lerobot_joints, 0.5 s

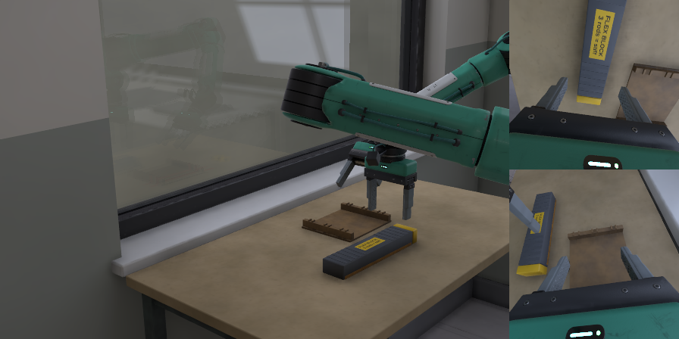R joints 105 32 -130 87 -7 36 -92, 654 -63 99, 1 79 -61, 100 -1 1, 84. L joints 104 22 -110 110 97 -72 171, 496 35 97, 0 0 -100, 100 -6 0, 84. Torso joints 533. Base. Camera -266 1308 626, 65 -70 -28, -74 -67 -3
{"right_j1.pos": 105.1, "right_j2.pos": 31.7, "right_j3.pos": -130.0, "right_j4.pos": 87.0, "right_j5.pos": -7.0, "right_j6.pos": 35.8, "right_j7.pos": -91.9, "right_grip.pos": 76, "left_j1.pos": 104.1, "left_j2.pos": 22.5, "left_j3.pos": -109.9, "left_j4.pos": 110.4, "left_j5.pos": 97.3, "left_j6.pos": -72.1, "left_j7.pos": 171.0, "left_grip.pos": 76, "t1.pos": 532.6, "forward.pos": 0.0, "left.pos": 0.0, "turn_left.pos": 0.0}

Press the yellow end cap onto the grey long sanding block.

{"right_j1.pos": 105.1, "right_j2.pos": 31.7, "right_j3.pos": -130.0, "right_j4.pos": 87.0, "right_j5.pos": -7.0, "right_j6.pos": 35.8, "right_j7.pos": -91.8, "right_grip.pos": 76, "left_j1.pos": 105.2, "left_j2.pos": 22.9, "left_j3.pos": -108.7, "left_j4.pos": 110.4, "left_j5.pos": 98.9, "left_j6.pos": -73.4, "left_j7.pos": 170.4, "left_grip.pos": 76, "t1.pos": 532.4, "forward.pos": 0.0, "left.pos": 0.0, "turn_left.pos": 0.0}
